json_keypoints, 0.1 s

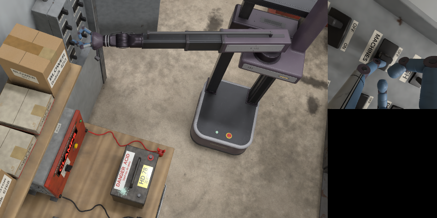R 383 -999 1290, 30 -95 -5, 1 -5 100, 9, tips 0 0 146, 17 9 109, -16 9 108. Camera 1315 -390 2846, -41 -4 -91, -27 96 8
{"arm": {"points": [347.3, -884.8, 1296.1, 382.9, -998.5, 1275.5, 383.3, -999.9, 1304.9], "thumb": [0.0, 0.4, 146.3], "index": [16.7, 9.4, 108.5], "middle": [-16.2, 9.4, 108.3]}}

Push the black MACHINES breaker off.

{"arm": {"points": [370.6, -885.1, 1296.0, 409.2, -997.8, 1275.3, 409.6, -999.2, 1304.9], "thumb": [0.0, 0.4, 146.5], "index": [16.8, 9.4, 108.5], "middle": [-16.5, 9.8, 109.0]}}
